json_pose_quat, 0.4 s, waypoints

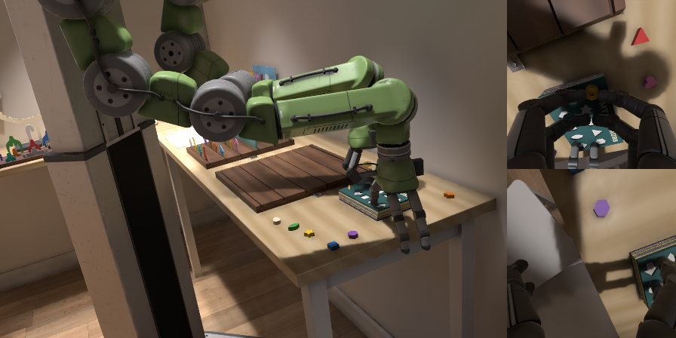R 526 4 0, -1 5 -100, -38 92 5, 126, tips 19 -94 133, 18 94 134, -18 94 134, -18 -94 134. L 460 190 13, 3 -7 -100, 92 39 0, 13, tips 19 15 130, 18 -15 131, -18 -8 128, -18 9 128. Base. Camera 593 -839 454, -36 87 -34, 93 33 -16
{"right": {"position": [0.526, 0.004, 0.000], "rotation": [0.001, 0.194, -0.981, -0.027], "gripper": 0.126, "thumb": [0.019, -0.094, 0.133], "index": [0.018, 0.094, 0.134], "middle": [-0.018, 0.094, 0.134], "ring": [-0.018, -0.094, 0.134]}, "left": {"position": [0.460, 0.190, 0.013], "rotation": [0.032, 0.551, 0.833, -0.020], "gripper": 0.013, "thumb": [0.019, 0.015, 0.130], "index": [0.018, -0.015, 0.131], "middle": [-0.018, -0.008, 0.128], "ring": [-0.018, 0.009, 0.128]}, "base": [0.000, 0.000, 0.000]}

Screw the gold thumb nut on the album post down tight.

{"right": {"position": [0.523, 0.001, -0.010], "rotation": [0.000, 0.193, -0.981, 0.000], "index": [0.018, 0.085, 0.139], "middle": [-0.018, 0.084, 0.140], "ring": [-0.018, -0.094, 0.133]}, "left": {"position": [0.446, 0.190, 0.012], "rotation": [0.023, 0.816, 0.577, -0.034], "gripper": 0.000, "thumb": [0.019, 0.012, 0.128], "index": [0.018, -0.010, 0.128], "middle": [-0.018, -0.007, 0.128], "ring": [-0.018, 0.008, 0.128]}}
